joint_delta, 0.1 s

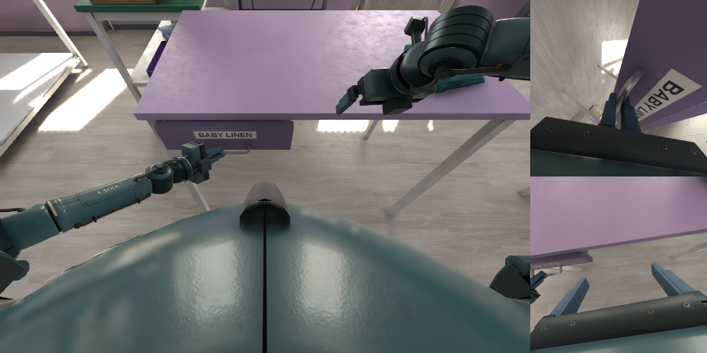R joints 108 58 -111 121 -112 65 64, 487 -225 929, 50 4 -87, 9 -100 0, 110. L joints 33 46 -70 88 -42 -4 22, 538 142 710, 72 -58 -39, 47 0 88, 10. Torso joints 334. Base. Head 0 57. Camera 99 0 1248, 54 0 -84, 0 -100 0

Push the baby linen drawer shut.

R500500500500500500500500 L514495494487502502497490 B500500500
